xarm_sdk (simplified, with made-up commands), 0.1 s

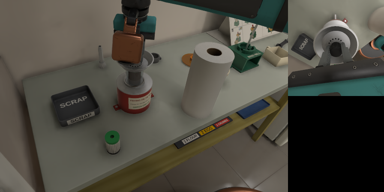R 487 466 198, 0 -1 -100, -16 -99 1, 28. Camera -35 499 541, 71 -9 -70, -9 -100 5
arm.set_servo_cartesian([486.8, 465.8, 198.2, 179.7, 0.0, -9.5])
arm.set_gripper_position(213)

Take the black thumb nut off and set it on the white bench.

arm.set_servo_cartesian([486.8, 466.0, 199.9, 179.6, 0.1, 26.0])
arm.set_gripper_position(2)
